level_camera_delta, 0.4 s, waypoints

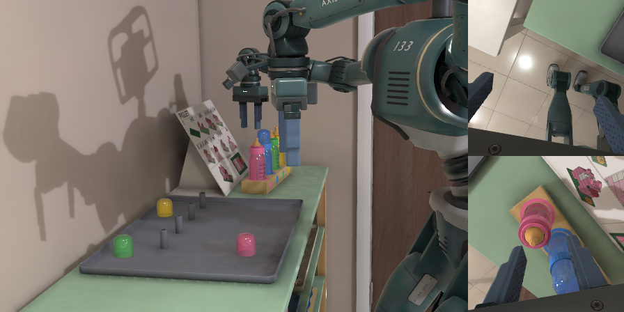R 45 253 1869, -1 100 0, -74 -1 67, 45. L 84 175 955, 0 100 0, -1 0 100, 110. Base. Camera 468, -1 19 98, 100 3 0

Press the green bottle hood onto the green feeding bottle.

R424558383499506500515 L500500500 B500500500
